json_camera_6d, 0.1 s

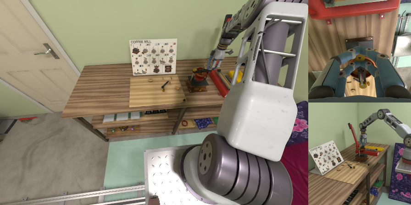R 437 -265 788, 0 60 80, 3 80 -59, 0, tips 20 -3 144, 18 3 145, -18 4 145, -18 -2 145. Base. Head -6 54. Camera 672, 0 -58 -81
{"arm": {"position": [0.437, -0.265, 0.788], "rotation": [0.999, -0.026, 0.021, 0.034, 0.803, -0.595], "gripper": 0.000, "thumb": [0.020, -0.003, 0.144], "index": [0.018, 0.003, 0.145], "middle": [-0.018, 0.004, 0.145], "ring": [-0.018, -0.002, 0.145]}, "base": [0.000, 0.000, 0.000], "head": [-0.101, 0.949]}

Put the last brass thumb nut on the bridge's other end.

{"arm": {"position": [0.436, -0.265, 0.789], "rotation": [0.995, 0.076, -0.059, -0.096, 0.800, -0.593], "gripper": 0.016, "thumb": [0.019, -0.017, 0.147], "index": [0.018, 0.017, 0.147], "middle": [-0.018, 0.017, 0.147], "ring": [-0.018, -0.018, 0.147]}, "base": [0.000, 0.000, 0.000], "head": [-0.102, 0.948]}
